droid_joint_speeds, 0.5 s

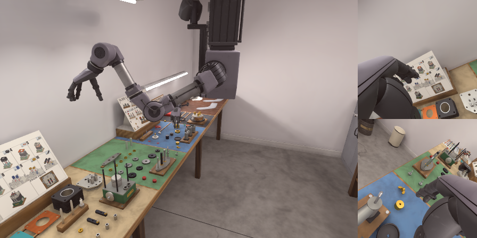R joints -21 48 116 79 -74 -72, 293 -342 957, 0 0 -100, 8 100 0, 96, tips 15 -12 123, 26 105 124, 5 106 125, -11 40 66, -27 38 60. L joints 56 27 95 27 -114 3, 593 425 1370, 0 0 -100, -100 0 0, 96, tips 15 12 123, 26 -105 124, 5 -106 125, -16 -106 122, -40 -102 103. Torso joints 789. Base. Camera 76 1305 1618, 12 -93 -35, -99 -13 0

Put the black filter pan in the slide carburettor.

[0.13, -0.38, -0.36, -0.25, -0.15, -0.31, 0.13, 0.000, 0.022, 0.002, -0.002, -0.022, 0.002, 0.000, -0.022, 0.000, 0.000, 0.000, 0.000, 0.000, 0.000, 0.000, 0.00, 0.00, 0.00, 0.00, 0.00, 0.00, 0.00, 0.000, 0.000, 0.000, 0.000, 0.000, 0.000, 0.000, 0.000, 0.000, 0.000, 0.000, 0.000, 0.000, 0.000, 0.000, 0.000, 0.000, 0.000, 0.000]
